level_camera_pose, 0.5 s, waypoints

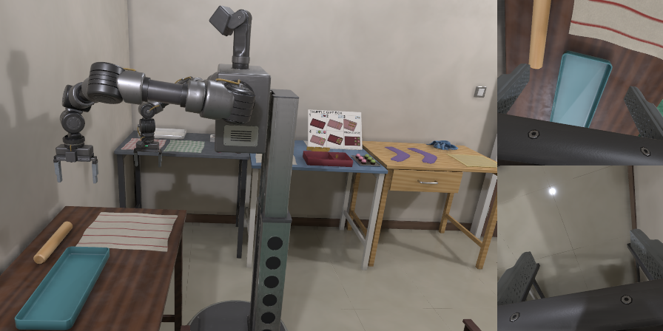R -489 688 1929, 0 100 0, -100 0 -3, 110. L -571 523 1272, 0 100 0, 100 0 6, 110. Base. Camera 1584, 2 33 95, 100 -6 0
R378672732500600500400500497110 L357631568500600500600500506110 B500500500

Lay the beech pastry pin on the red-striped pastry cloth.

R378704732 L357664568
